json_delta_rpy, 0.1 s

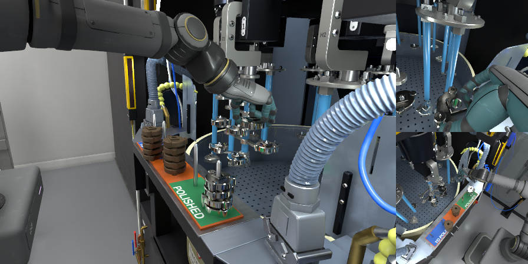R 603 -145 1037, 39 38 -84, 70 -71 1, 32, tips 12 8 105, 13 67 105, 5 38 53. Base. Camera 283 -549 1163, 41 86 -29, 90 -43 1

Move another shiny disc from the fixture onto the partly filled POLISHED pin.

{"arm": {"position": {"x": -20.2, "y": -6.3, "z": -6.6}, "rotation": {"roll": 0.0, "pitch": -0.1, "yaw": -3.2}, "grip": 0.20}}
